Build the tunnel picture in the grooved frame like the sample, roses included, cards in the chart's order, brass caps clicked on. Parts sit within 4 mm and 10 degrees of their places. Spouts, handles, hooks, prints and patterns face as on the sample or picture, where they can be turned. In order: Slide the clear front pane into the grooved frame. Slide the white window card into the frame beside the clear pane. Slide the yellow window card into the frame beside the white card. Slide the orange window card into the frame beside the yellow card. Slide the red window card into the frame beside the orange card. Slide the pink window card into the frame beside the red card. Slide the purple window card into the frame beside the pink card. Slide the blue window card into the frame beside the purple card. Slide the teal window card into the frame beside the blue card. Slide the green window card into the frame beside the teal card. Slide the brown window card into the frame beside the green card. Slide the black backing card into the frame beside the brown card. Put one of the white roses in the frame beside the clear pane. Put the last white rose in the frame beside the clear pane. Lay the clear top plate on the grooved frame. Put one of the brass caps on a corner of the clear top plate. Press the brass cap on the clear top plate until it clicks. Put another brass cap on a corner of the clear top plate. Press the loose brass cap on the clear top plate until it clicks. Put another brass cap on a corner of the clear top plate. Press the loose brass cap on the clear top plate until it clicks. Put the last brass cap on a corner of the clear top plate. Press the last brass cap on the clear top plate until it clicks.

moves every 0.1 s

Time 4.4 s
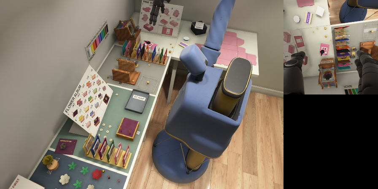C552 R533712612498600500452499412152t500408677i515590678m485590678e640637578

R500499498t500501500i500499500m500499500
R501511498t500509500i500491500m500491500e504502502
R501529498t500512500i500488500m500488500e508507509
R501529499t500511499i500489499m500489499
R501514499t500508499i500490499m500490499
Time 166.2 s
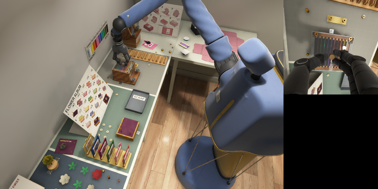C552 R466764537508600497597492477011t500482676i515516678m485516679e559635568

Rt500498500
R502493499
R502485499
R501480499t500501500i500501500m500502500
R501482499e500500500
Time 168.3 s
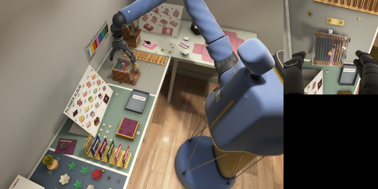C552 R467755537508600497597492477148t500413678i515584679m485583679e561632568

R518484493t500511500i500489500m500489500
R528488491t500508499i500490499m500489499
R530490491t500507499i500489499m500489499
R526490491t500506500i500489500m500489500
R517492493500500499500t500506500i500488500m500487500e507501506
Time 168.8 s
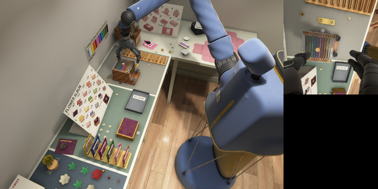C552 R479749533507600498597492477117t500427677i515567678m485566678e571629572

Rt500507499i500487500m500487500
Rt500508499i500488500m500488500
Rt500509500i500488500m500488500
R502498499t500509500i500488497m500488495
Rt500510500i500488492m500488490
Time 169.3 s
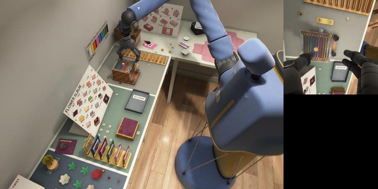C552 R480749533508600498597492477084t500440677i515547676m485545675e572629573

Rt500510500i500487486m500487483
Rt500510500i500488485m500488487
Rt500512494i500489490m500489492 B499501506
Rt500512489i500490496m500490498 B499501516
Rt500512485i500489499m500488500 B498502528
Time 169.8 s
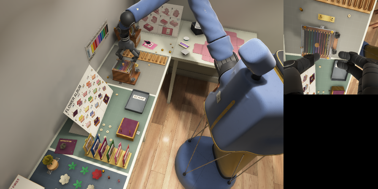C552 R477749527508600498598492480046t500458668i515528660m485527660e569629571

Rt500512488i500489500m500495500 B496504538
Rt500510493i500495500m500495500 B495505548
Rt500507497i500496500m500497500 B495505558
R501498499t500505499 B494505566
Rt500505500 B493506571
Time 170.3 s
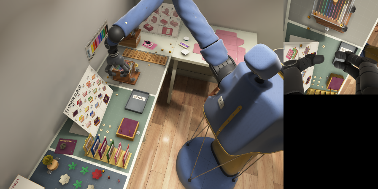C552 R462749486509600500600491500025t500472658i515520660m485520660e545629550

Rt500507500 B493507576
Rt500506500 B493507578
Rt500502500 B492507579
Rt500501499i500498499m500498499 B492507579
Rt500502500i500499500m500499500 B493507576
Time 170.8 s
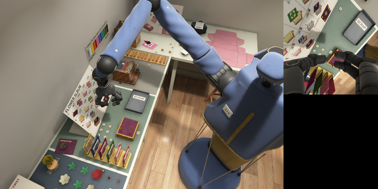C552 R455749425508600502595491529019t500477658i515518660m485519660e516629511

Rt500502499i500499499m500499499 B494506571
Rt500504499i500498499m500497499 B494505566
Rt500501500i500501500m500501500 B494505558
Rt500500501 B495505549
Rm500502501 B497504538
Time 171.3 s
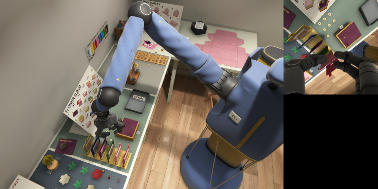C552 R461749380508600504587491549016t500480658i515518659m485519660e502629474

B498502528
B498501516
hold
hold
hold
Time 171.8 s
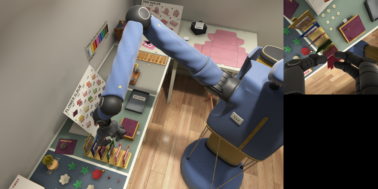C552 R463749372507600504585491552017t500480659i515519660m485519660e500629466

hold
R497500493499484500500
R493502488499469500500
R491503485499462499500e497498475
R491503484499462499500e491508481
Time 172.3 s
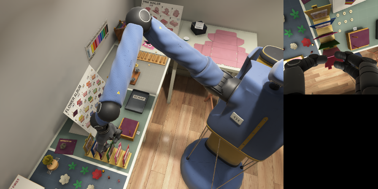C552 R461750368506600506560492579017t500480659i515519660m485519660e500627458

R490504486498462499500e493507481
R491504486498462499500e491509483
R492502485499462499500e492507481
R491503485499462499500e492509481
R491503485499462499500e493509481
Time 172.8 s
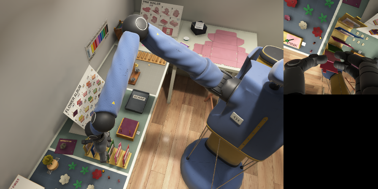C552 R455753360504600508494493600017t500480659i515519660m485519660e497630448

R491503485499462499500e495507480
R491503485500462499500e493510481
R492504486500462499500e494508480
R492505486500462498500e496506480
R493506487500462498500e494509483
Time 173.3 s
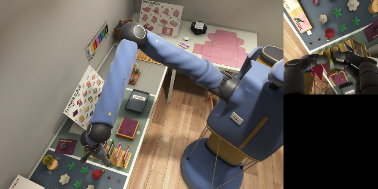C552 R449756351501600510425494566017t500480659i515519660m485519660e495633438

R495511491500462499500e495509486
R497516495500465499500e497505488
R500526498501477500500e494510490
R502535499500490500500
R501542500
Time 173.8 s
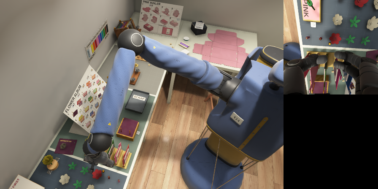C552 R447768349498599511404495529017t500480659i515519660m485519660e492637432

R501543500
R502538500e487524494
R502531500e488523496
R502522501
R502514501
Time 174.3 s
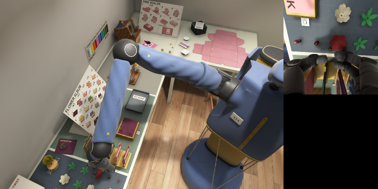C552 R447789349498599511404495529017t500480659i515519660m485519660e487647429

R501506500
hold
hold
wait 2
R503498504502500500500
R505497509504500499500
